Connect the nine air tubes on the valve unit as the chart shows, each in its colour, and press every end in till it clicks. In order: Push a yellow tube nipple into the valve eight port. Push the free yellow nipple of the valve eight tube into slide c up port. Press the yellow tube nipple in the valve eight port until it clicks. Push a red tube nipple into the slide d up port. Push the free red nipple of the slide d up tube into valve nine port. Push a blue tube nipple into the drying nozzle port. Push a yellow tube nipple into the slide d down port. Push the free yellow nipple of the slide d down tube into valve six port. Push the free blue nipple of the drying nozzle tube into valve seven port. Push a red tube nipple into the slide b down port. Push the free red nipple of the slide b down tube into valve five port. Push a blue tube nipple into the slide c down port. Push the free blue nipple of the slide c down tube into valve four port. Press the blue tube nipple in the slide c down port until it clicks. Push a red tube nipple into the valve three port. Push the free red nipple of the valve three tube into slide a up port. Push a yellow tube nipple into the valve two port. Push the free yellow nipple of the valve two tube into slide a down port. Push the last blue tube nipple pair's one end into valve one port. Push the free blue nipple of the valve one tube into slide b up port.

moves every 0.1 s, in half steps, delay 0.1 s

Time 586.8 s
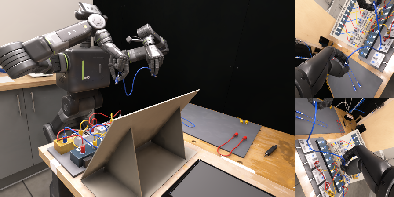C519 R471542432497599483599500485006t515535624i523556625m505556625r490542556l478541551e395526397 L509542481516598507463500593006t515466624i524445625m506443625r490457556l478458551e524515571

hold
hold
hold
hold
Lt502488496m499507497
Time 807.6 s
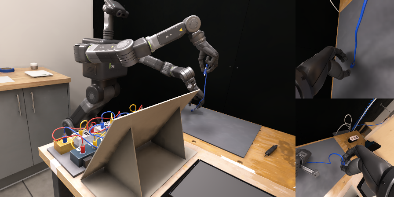C519 R574530467503598517598500482007t514535624i523557625m507557625r490543556l478542551e479518458 L584596520492595529401490505034t515478625i524429625m507429625r490459566l478461559e542552584

hold
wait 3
Rt501512496i499494498 L498496502
hold
hold
L498498502
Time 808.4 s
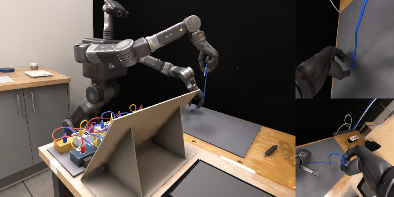C519 R574530467503598517598500482007t514535624i524557625m507557625r490543556l478542551e479518458 L584596520492595529401490505034t515478625i524429625m507429625r490459566l478461559e542552584

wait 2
L494514494500504500500t500497500m500501500
L492530486500508500500t501493499i500502500m500503499r500500499
L492536490t500498500i499500500m500501500r500501500e494512494
L494530498t500494499i500503500m500503500r500500499e496508500
L496518502t500502500i500501500m500500501r500500501
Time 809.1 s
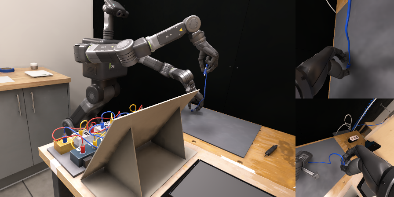C519 R574530467503598517598500482007t514535624i524557625m507557625r490543556l478542551e479518458 L583601518493595529401490508028t515474624i524430625m507431625r490460565l478461559e541554583

L498506502
Lm500499500
Rt502512496 Lt500498500i500501500m500503499
Lt500496500i500503500m500506499
Lt500496500m500505500
